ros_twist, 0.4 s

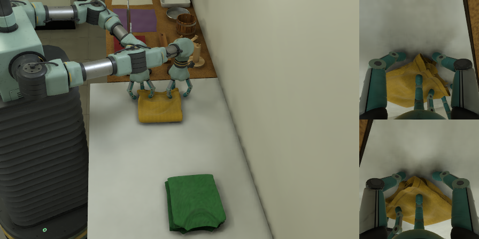R 647 -130 819, -10 -5 -99, -16 -98 7, 64, tips 0 -40 147, 35 20 147, -35 20 147. L 502 -69 818, 8 -9 -99, 43 90 -5, 63, tips 0 40 147, 34 -20 147, -34 -20 147. Base. Camera -58 -1279 1995, 38 59 -71, 87 -48 6

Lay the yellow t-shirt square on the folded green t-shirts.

right_twist: {linear: {x: -0.006, y: -0.002, z: -0.001}, angular: {x: 0.00, y: 0.00, z: 0.00}}
right_gripper: {position: 0.052}
right_thumb: {thumb_x: 0.000, thumb_y: 0.018, thumb_z: 0.000}
right_index: {index_x: -0.013, index_y: -0.007, index_z: 0.000}
right_middle: {middle_x: 0.012, middle_y: -0.007, middle_z: 0.000}
left_twist: {linear: {x: 0.003, y: -0.001, z: -0.001}, angular: {x: 0.00, y: 0.00, z: 0.00}}
left_gripper: {position: 0.052}
left_thumb: {thumb_x: 0.000, thumb_y: -0.016, thumb_z: 0.000}
left_index: {index_x: -0.010, index_y: 0.007, index_z: 0.000}
left_middle: {middle_x: 0.012, middle_y: 0.007, middle_z: 0.000}
cmd_vel: {linear: {x: 0.000, y: 0.000}, angular: {z: 0.000}}
